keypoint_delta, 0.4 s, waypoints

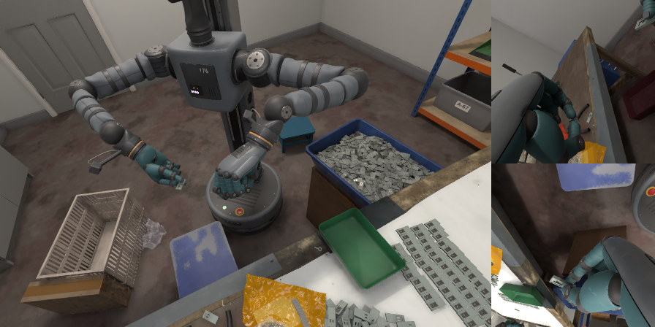R -242 504 406, 91 6 -42, -4 100 6, 0, tips 15 40 124, 16 54 126, 6 45 63, -10 43 56, -22 42 51. L -83 466 309, -9 88 -46, 84 31 44, 0, tips 18 -35 106, 19 -54 107, 7 -45 64, -10 -42 57, -22 -41 52. Camera 626, -9 74 66, 99 12 0

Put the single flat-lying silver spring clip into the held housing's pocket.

R500500500500495500500504500t501512496i502488496m500500500r500499500l500500500 L429489496500513538494520551t500496498i500503498m500500500r500500500l500500500
